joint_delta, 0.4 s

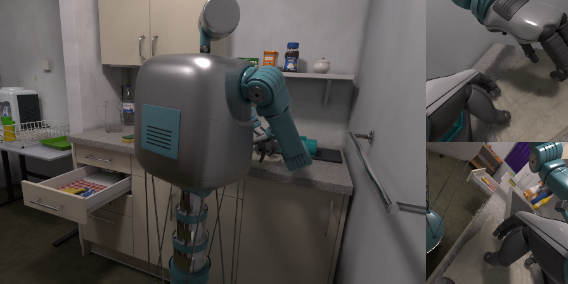R joints 35 15 -37 95 63 -88 -54, 403 -30 326, 1 3 -100, -16 99 3, 43, tips 15 18 124, 21 75 125, 4 76 125. L joints 62 11 -64 59 82 -61 -46, 529 -9 327, -2 -3 -100, -16 99 -3, 46, tips 15 -16 125, 21 -78 126, 4 -77 125. Torso joints 400. Base. Camera -669 -625 706, 76 61 -25, 64 -77 5

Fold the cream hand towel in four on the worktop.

R497501499498498504496504t500498501i500503500m500501501 L498497500494500503495501t499500500i500500500m500500500 B500500500
